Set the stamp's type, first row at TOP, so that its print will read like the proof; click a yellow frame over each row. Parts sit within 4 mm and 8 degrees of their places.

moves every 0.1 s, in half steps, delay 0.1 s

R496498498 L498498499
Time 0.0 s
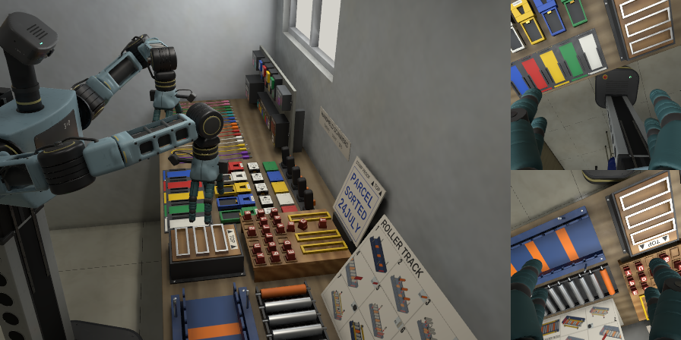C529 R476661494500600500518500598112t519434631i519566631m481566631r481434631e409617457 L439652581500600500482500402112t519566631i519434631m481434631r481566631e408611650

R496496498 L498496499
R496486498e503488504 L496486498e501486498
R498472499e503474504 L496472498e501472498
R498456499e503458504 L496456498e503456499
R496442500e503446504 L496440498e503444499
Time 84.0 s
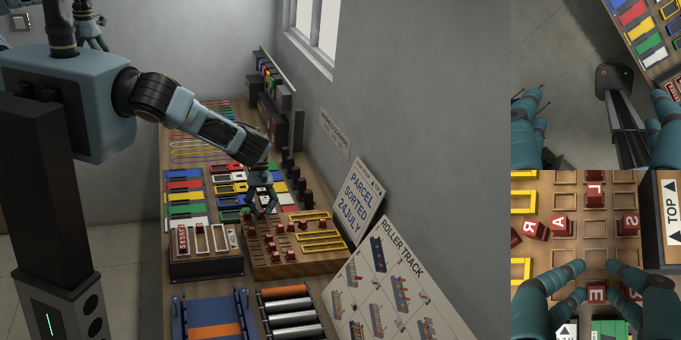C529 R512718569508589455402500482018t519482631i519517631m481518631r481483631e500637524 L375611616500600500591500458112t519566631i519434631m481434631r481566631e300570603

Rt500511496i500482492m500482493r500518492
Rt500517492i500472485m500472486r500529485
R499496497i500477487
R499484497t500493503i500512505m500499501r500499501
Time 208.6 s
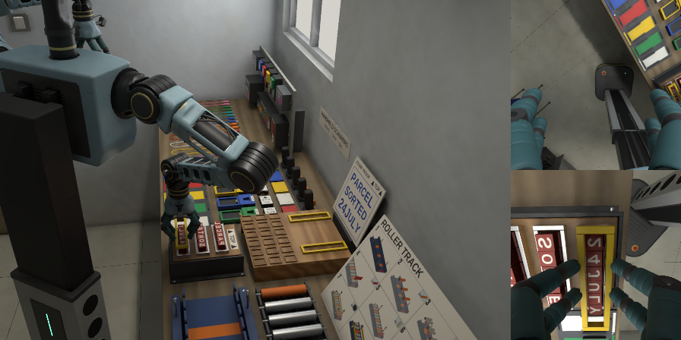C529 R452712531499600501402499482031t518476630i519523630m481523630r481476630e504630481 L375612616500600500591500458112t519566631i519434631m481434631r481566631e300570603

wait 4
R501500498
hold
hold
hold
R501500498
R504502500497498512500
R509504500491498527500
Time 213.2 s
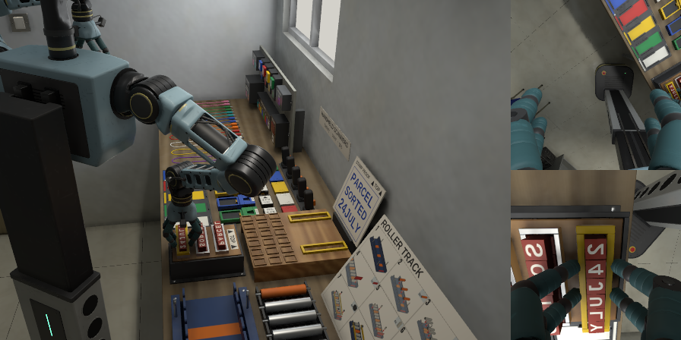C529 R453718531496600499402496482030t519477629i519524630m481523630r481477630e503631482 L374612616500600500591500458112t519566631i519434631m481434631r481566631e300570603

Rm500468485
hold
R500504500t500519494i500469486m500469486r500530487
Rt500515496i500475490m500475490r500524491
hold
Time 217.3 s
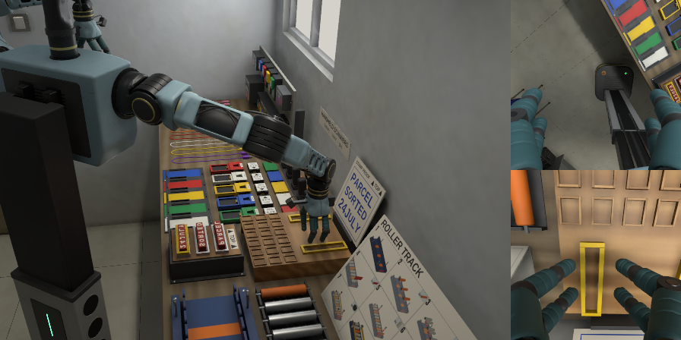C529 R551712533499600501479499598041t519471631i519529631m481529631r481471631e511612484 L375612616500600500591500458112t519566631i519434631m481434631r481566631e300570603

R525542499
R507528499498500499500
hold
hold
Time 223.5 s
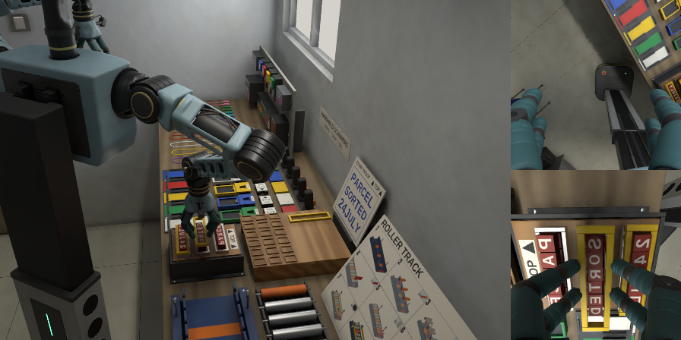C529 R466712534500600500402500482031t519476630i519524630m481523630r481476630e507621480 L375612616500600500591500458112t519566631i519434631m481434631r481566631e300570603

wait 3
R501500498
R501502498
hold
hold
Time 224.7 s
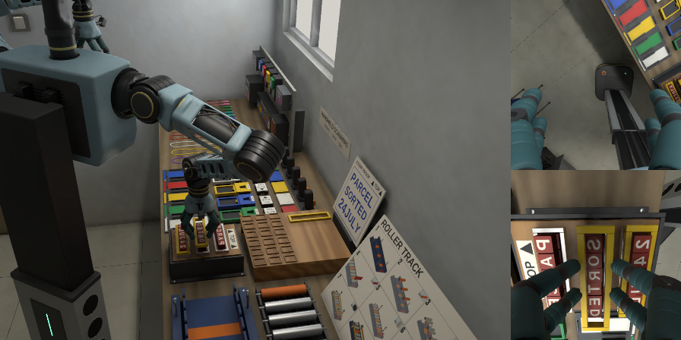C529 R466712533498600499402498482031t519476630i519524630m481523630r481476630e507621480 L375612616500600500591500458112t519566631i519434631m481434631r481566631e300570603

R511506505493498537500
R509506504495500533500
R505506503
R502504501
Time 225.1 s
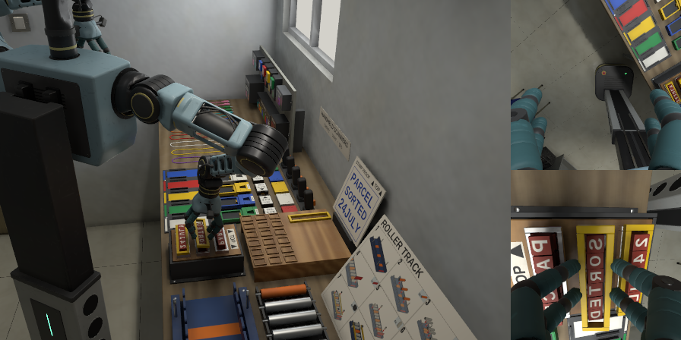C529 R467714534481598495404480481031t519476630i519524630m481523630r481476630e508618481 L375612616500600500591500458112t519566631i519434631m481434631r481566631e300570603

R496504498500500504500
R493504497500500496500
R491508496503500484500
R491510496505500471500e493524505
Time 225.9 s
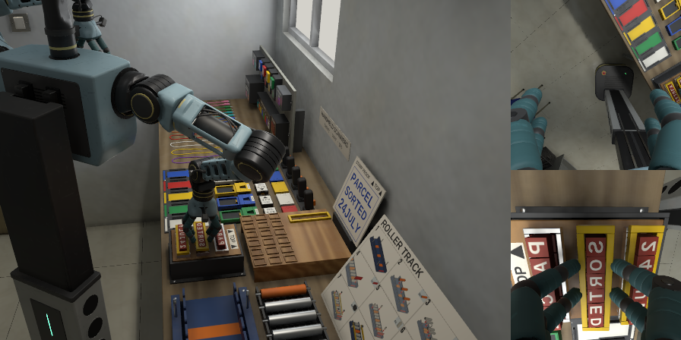C529 R466716534495600498402494481031t519476630i519524630m481523630r481476630e507622481 L375612616500600500591500458112t519566631i519434631m481434631r481566631e300570603

R498512499
hold
hold
R499500497
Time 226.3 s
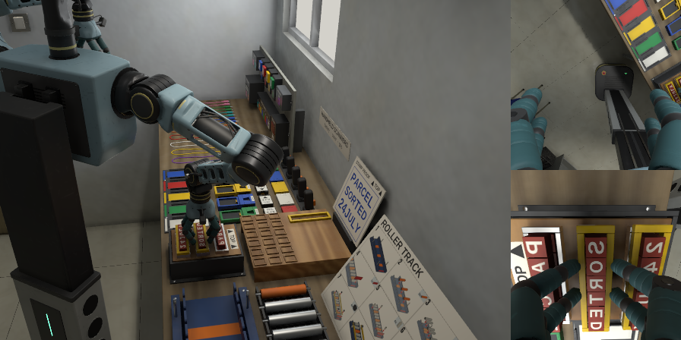C529 R466718534498600499402498481031t519476630i519524630m481523630r481476630e506625481 L375612616500600500591500458112t519566631i519434631m481434631r481566631e300570603

hold
Ri500478492m500480493
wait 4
R499504497
R499510497
R499514497
R499516497
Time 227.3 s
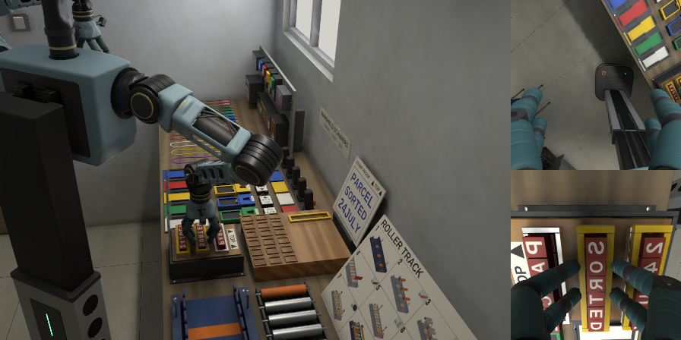C529 R466718534498600499402498481031t519476630i519524630m481523630r481476630e506625481 L375612616500600500591500458112t519566631i519434631m481434631r481566631e300570603

R499520497
R499522497
R498526499t500515496i500477492m500478492r500523492
R498528499t500516495i500476491m500477491r500524491
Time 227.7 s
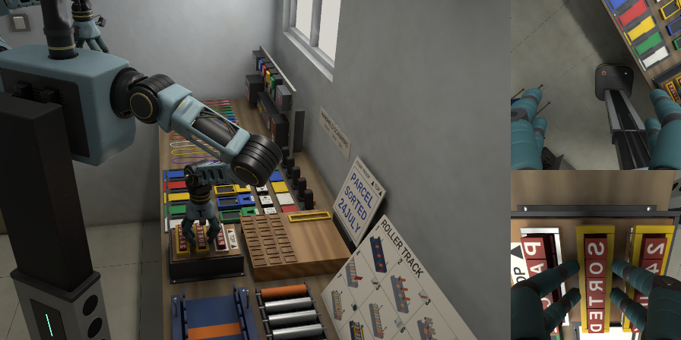C529 R466719534499600499402498481031t519476630i519523630m481523630r481476630e506625481 L374612616500600500591500458112t519566631i519434631m481434631r481566631e300570603

Rr500525491
R501500498i500475491m500476491
hold
hold
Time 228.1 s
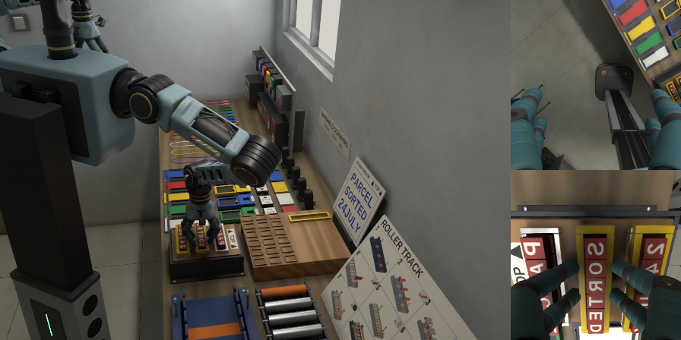C529 R466718534499600499402499481030t519476630i519523630m481523630r481476630e506625482 L374612615500600500591500458112t519566631i519434631m481434631r481566631e300570603

hold
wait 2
R498500499
R498496499
hold
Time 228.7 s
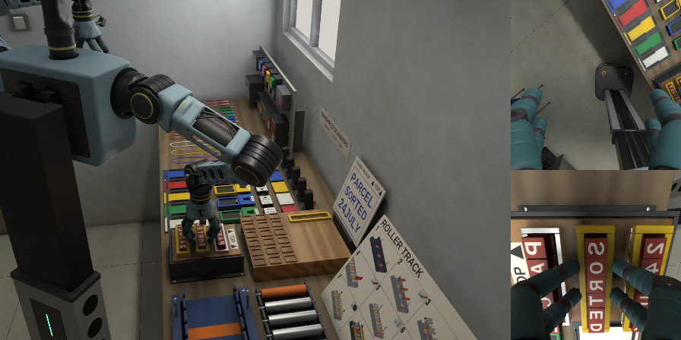C529 R466718534498600499402498481031t519477630i519523630m481523630r481476630e506625481 L375612616500600500591500458112t519566631i519434631m481434631r481566631e300570603

L499500497
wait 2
Rt500508498i500487496m500487496r500513496
Rt500501500i500501500m500501500r500501500
Rt500498500i500502500m500502500r500498500
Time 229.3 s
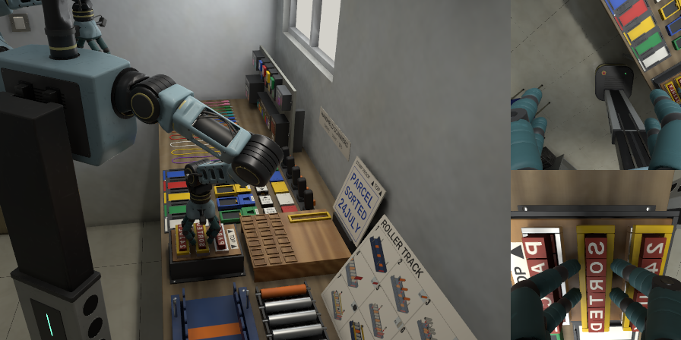C529 R466718534498600499402498481032t519476630i519524631m481524630r481476630e506625481 L375612616500600500591500458112t519566631i519434631m481434631r481566631e300570603

Rt500497500i500503500m500503500r500497500
Rr500498500
Ri500501500m500501500
R499490497501500498500
R499476497502500496500t500501500
R508462502
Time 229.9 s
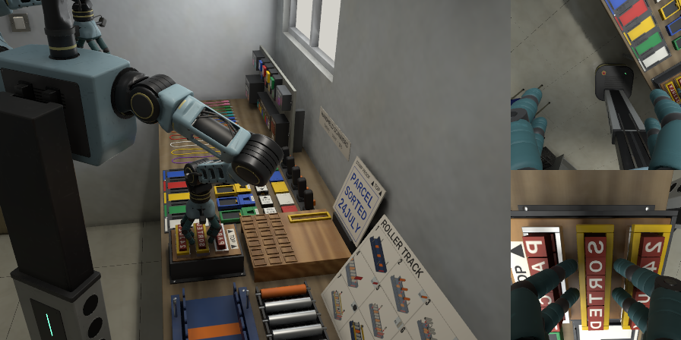C529 R466717534498600499402498481038t519473630i519527631m481527630r481473630e506625481 L375612616500600500591500458112t519566631i519434631m481434631r481566631e300570603

R522456509t500499500i500501500m500501500
R549462524501510498500i500502500m500502500r500499500
R584474538501524498500t500498501m500502501
R612488552501546498500r500498501
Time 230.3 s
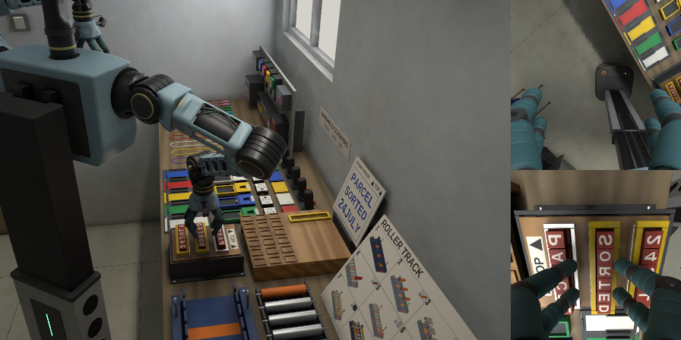C529 R470711536500600499402500483039t519473630i519528631m481528630r481473630e508620481 L375612616500600500591500458112t519566631i519434631m481434631r481566631e300570603

R629494560500566500500t500499501
R638496564500582500500
R640498563500592500500
R640498563501594498500
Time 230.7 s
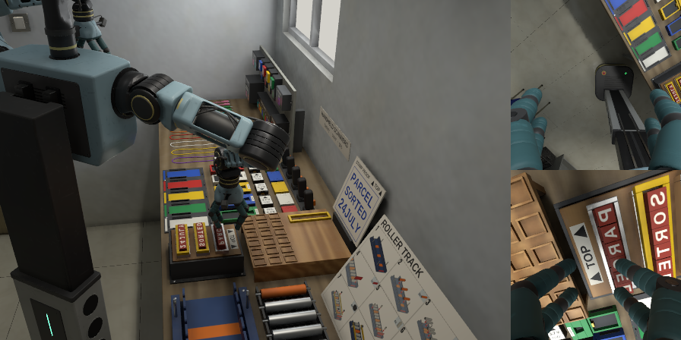C529 R489711545499600499401500516041t519471631i519529631m481529631r481471631e509616483 L375612616500600500591500458112t519566631i519434631m481434631r481566631e300570603

R640498563501596498500
R638498564501596498500
R638498564501596498500
R638498564502596496500
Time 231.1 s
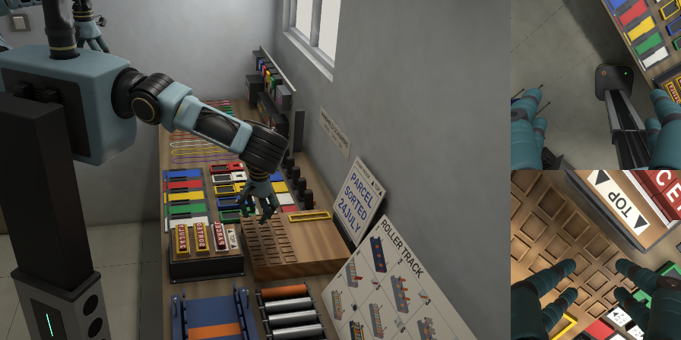C529 R511711555499600499421500562041t519471631i519529631m481529631r481471631e509620486 L375612616500600500591500458112t519566631i519434631m481434631r481566631e300570603

R639498563502596496500
R637500562502590496500
R635502561501580498500
R620514556499560497500
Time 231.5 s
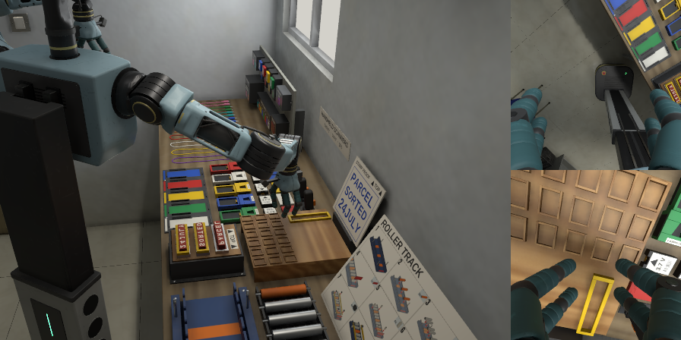C529 R533710565499600500460500592041t519471631i519529631m481529631r481471631e508629495 L375612616500600500591500458112t519566631i519434631m481434631r481566631e300570603

R595530546499538497500
R567542532
R538546518
R516536508
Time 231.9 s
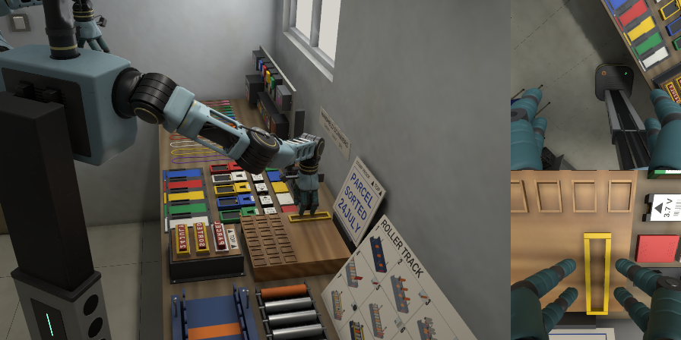C529 R548715572498600500481500598041t519471631i519529631m481529631r481471631e505634512 L375612616500600500591500458112t519566631i519434631m481434631r481566631e300570603

R504522500
R501510498
hold
hold
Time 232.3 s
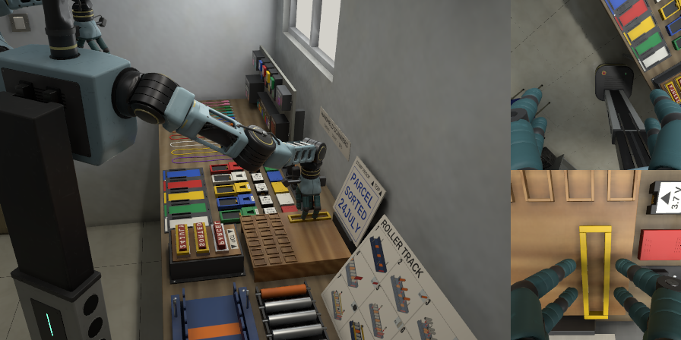C529 R549719573500600500481500598041t519471631i519529631m481529631r481471631e503636518 L375612616500600500591500458112t519566631i519434631m481434631r481566631e300570603

hold
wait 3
R496496498
hold
hold
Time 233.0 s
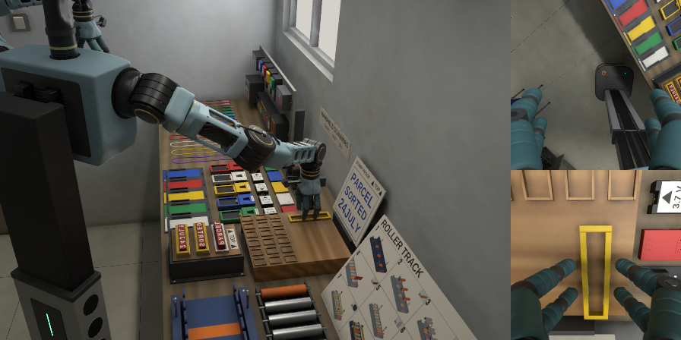C529 R549719573500600500481500598041t519471631i519529631m481529631r481471631e503636518 L375612616500600500591500458112t519566631i519434631m481434631r481566631e300570603

R496498498
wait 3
R499500497
R501502498500502500500
R503506499
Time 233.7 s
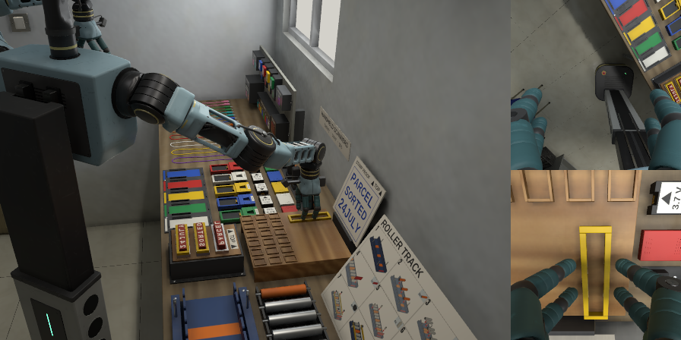C529 R549719573500600500481500598041t519471631i519529631m481529631r481471631e503636518 L375612616500600500591500458112t519566631i519434631m481434631r481566631e300570603

R501510498
R501514498
R499514497
R499514497
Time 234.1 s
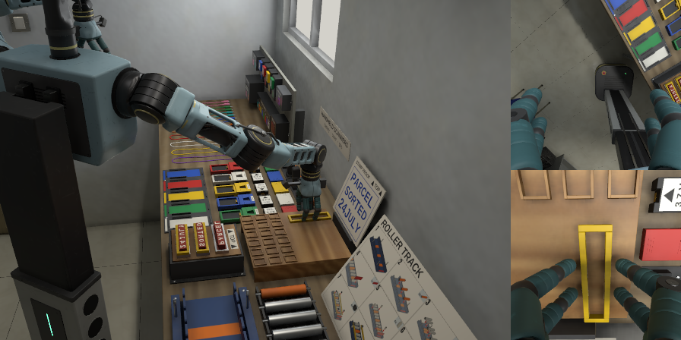C529 R550721573500600500482500598041t519471631i519529631m481529631r481471631e502636519 L375612616500600500591500458112t519566631i519434631m481434631r481566631e300570603

R498514499
R498514499
R498514499
R497512496
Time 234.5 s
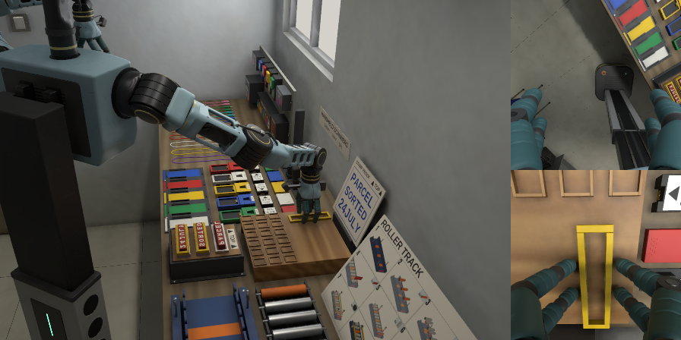C529 R550723573500600500482500598041t519471631i519529631m481529631r481471631e501636522 L375612616500600500591500458112t519566631i519434631m481434631r481566631e300570603

hold
hold
hold
Rt500501500i500499500m500499500r500501500
Rt500505500i500496500m500495500r500505500
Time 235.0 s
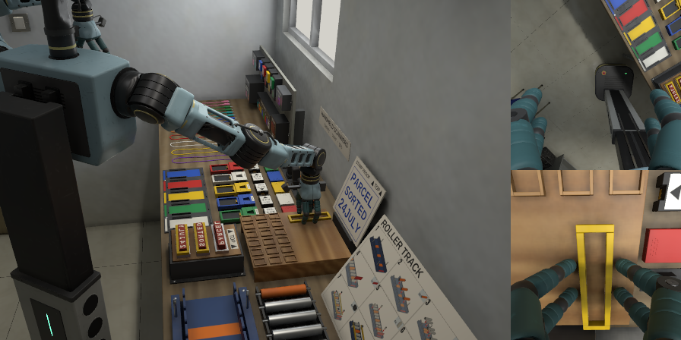C529 R550723573501600500482500598041t519471631i519529631m481529631r481471631e501637523 L374612616500600500591500458112t519566631i519434631m481434631r481566631e300570603

hold
Rt500501500i500499500m500498500r500502500
Rt500516495i500476492m500474492r500525492
Rt500526490i500463483m500461483r500537483
Rt500525490i500464483m500463483r500536483
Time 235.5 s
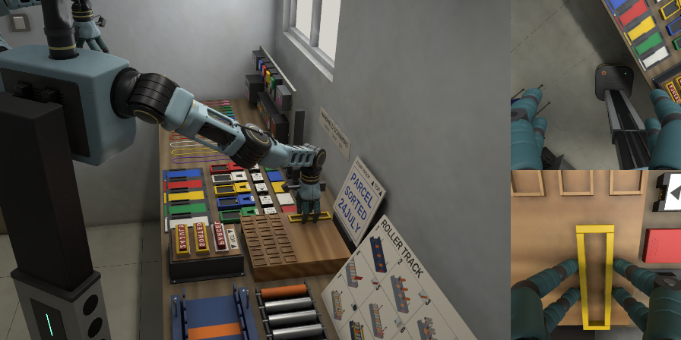C529 R550723573501600500482500598033t519475631i519524630m481525631r481475631e501637523 L374612616500600500591500458112t519566631i519434631m481434631r481566631e300570603

R497494496t500521492i500469486m500468486r500531486
R497478496t500518494i500473489m500472489r500527489
R495452496t500516495i500475491m500475491r500524491
R492426494t500514496i500477492m500477492r500522492
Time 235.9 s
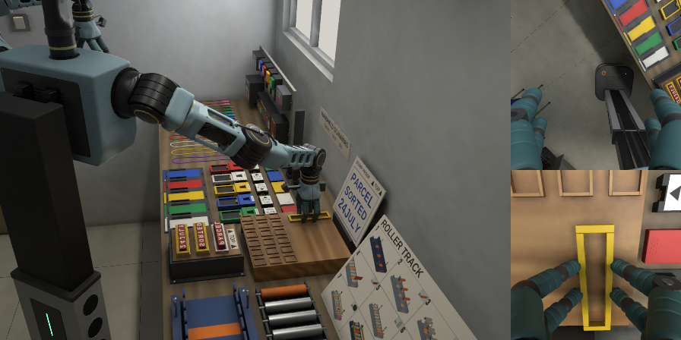C529 R550723573500600500482500598030t519477630i519523630m481524630r481477630e501637522 L375612616500600500591500458112t519566631i519434631m481434631r481566631e300570603

R472422484500496500500i500478492m500478492r500521492
R446434469500490500500t500513496i500479493m500479493r500520493
R419456456500472500500t500512496i500480493m500480493r500519493
R398476444499448502500t500512497r500518494
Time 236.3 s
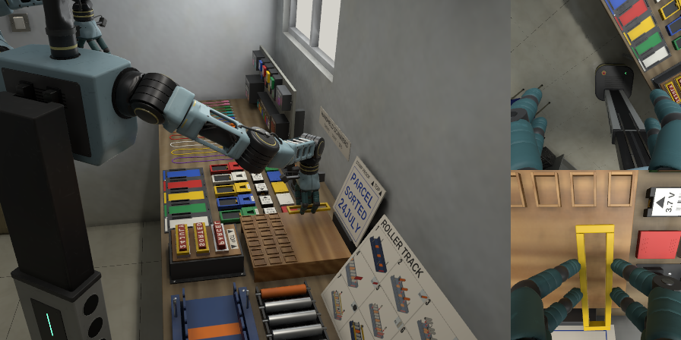C529 R547713571501600500480500598031t519477630i519524630m481524631r481477630e505634511 L375612616500600500591500458112t519566631i519434631m481434631r481566631e300570603

R383490439501428503500i500481494m500481494
R378496436500414504500
R376498435500408504500
R376498435498406504500
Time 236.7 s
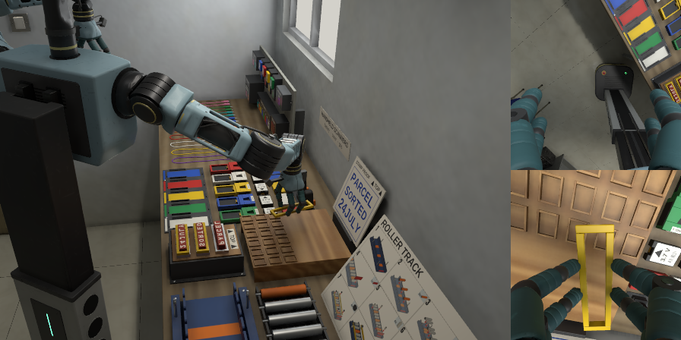C529 R532710563501600500452500588031t519476630i519524630m481524631r481477630e508628495 L375612616500600500591500458112t519566631i519434631m481434631r481566631e300570603

R376498435499404502500
R378500435499404502500t500511497i500482494m500482494r500517495
R378500435499404502500i500483494r500516495
R378500435499404502500m500483495
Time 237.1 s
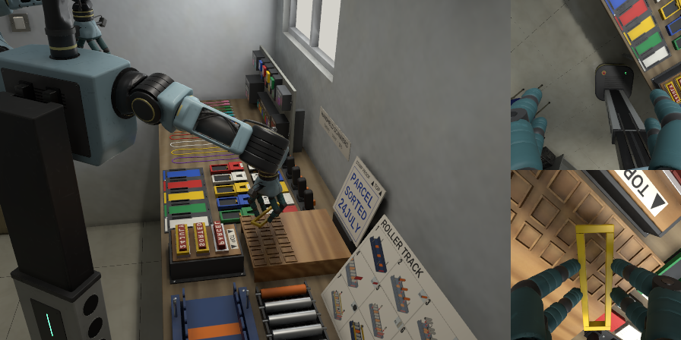C529 R513710554501600500416501554031t519476630i519524631m481524631r481477630e510619486 L375612616500600500591500458112t519566631i519434631m481434631r481566631e300570603

R378498436499406502500t500510497
R378498436499408502500
R387500441499424502500
R397502446499444502500
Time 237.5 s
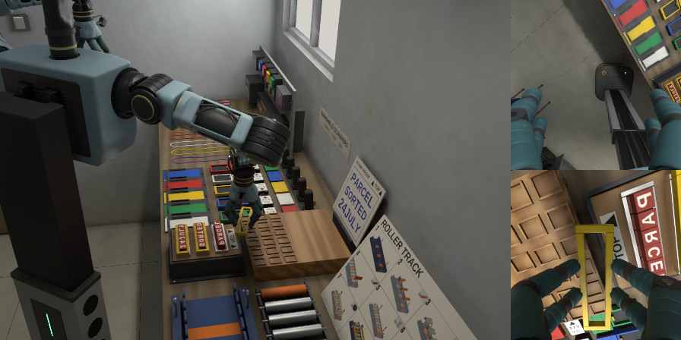C529 R495710544501600500400501508031t519476630i519524630m481524631r481477631e510613482 L375612616500600500591500458112t519566631i519434631m481434631r481566631e300570603

R417506455499466502500t500511497i500482494m500482494r500517494
R440512469499482502500
R463512480
R478510490
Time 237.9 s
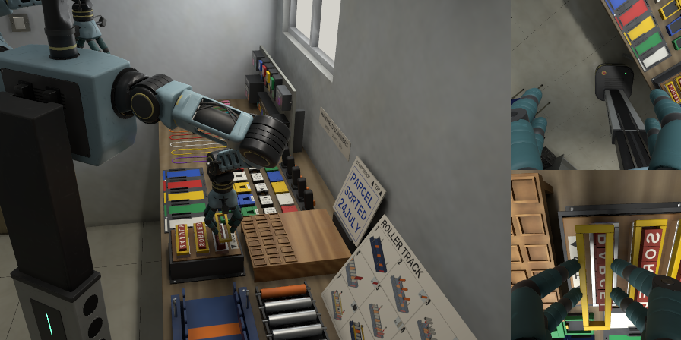C529 R482711537501600500401501483031t519476630i519524630m481524631r481477631e510613481 L375612616500600500591500458112t519566631i519434631m481434631r481566631e300570603

hold
hold
hold
hold
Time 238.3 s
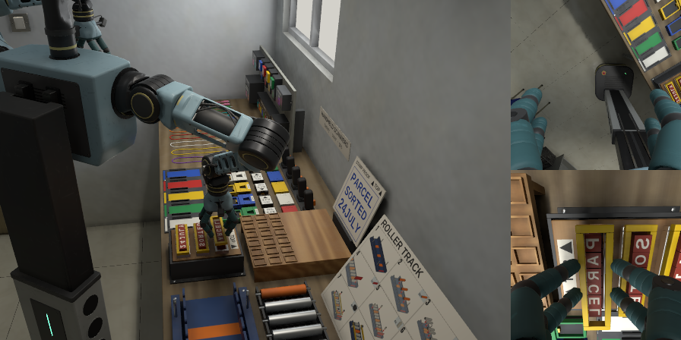C529 R479712536500600500402500482031t519476630i519524630m481524631r481477631e509614480 L375612616500600500591500458112t519566631i519434631m481434631r481566631e300570603

hold
hold
R501500498
R503500499
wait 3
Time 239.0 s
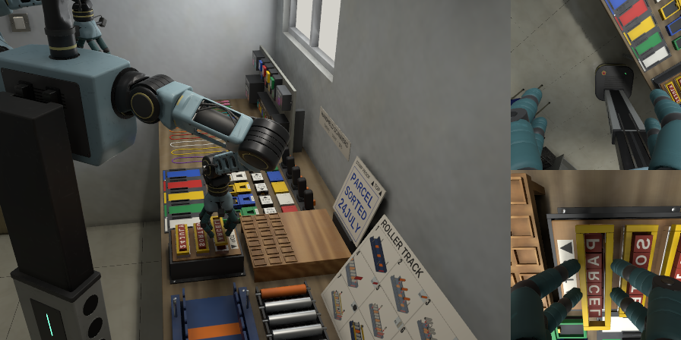C529 R479712536500600500402500482031t519476630i519524630m481524631r481477631e509614480 L375612616500600500591500458112t519566631i519434631m481434631r481566631e300570603

hold
R500500500498500508500
R505502503496500522500
R511504505494500535500
R513506506493500541500
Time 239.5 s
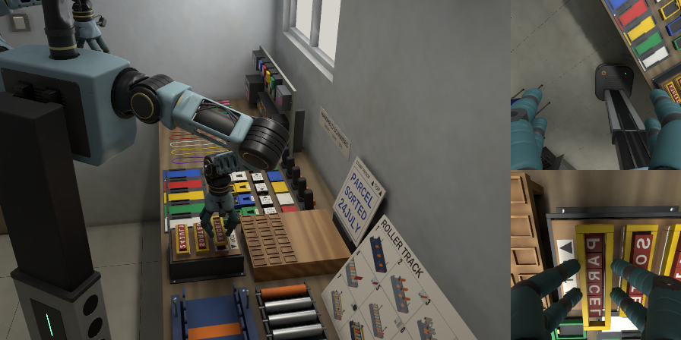C529 R480713536497600499402497482031t519476630i519524630m481524631r481477631e509614481 L375612616500600500591500458112t519566631i519434631m481434631r481566631e300570603

R511506505494500539500
R506506505
R501506503498500517500
R496504498
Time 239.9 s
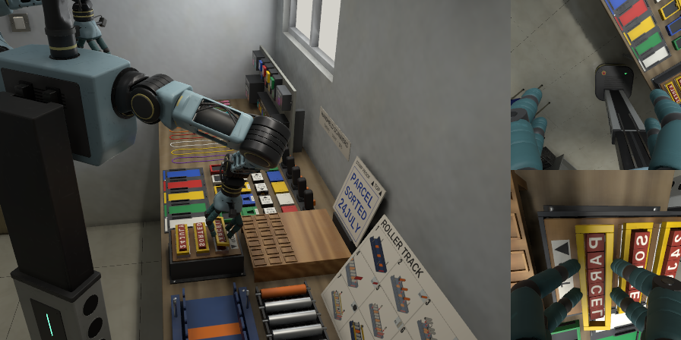C529 R481714537477597495404477482031t519476630i519524630m481524631r481477631e510613481 L375612616500600500591500458112t519566631i519434631m481434631r481566631e300570603

R493504497500500500500
R493506497502500487500
R491508496503500475500
R491510496505500467500
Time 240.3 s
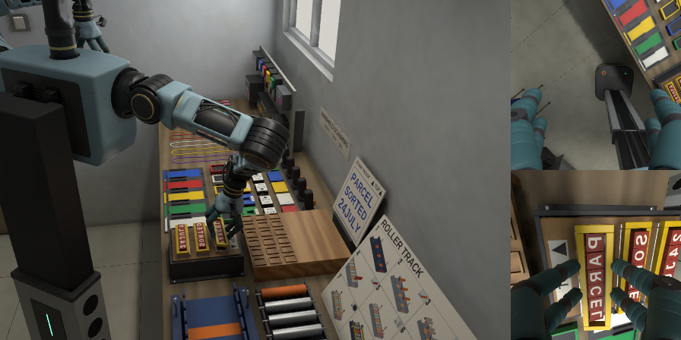C529 R481715537475597495405475482031t519476630i519524630m481524631r481477631e509614481 L375612616500600500591500458112t519566631i519434631m481434631r481566631e300570603

R492512498508500466500
R494514499506500474500
R496514500
R498514499
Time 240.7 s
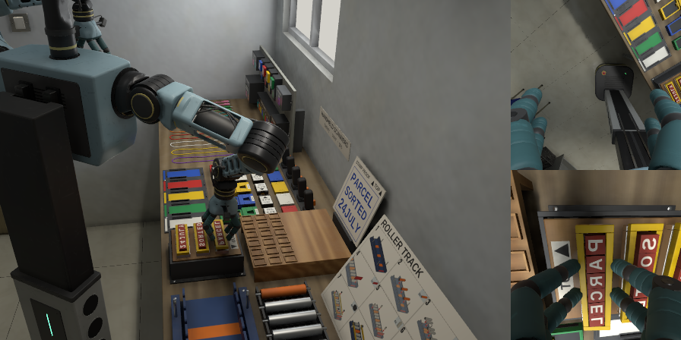C529 R480717537491600498402491481031t519476630i519524630m481524631r481477631e509617481 L375612616500600500591500458112t519566631i519434631m481434631r481566631e300570603

hold
Ri500481493m500481494
R498500499
Rt500512497i500479493m500480493r500518495
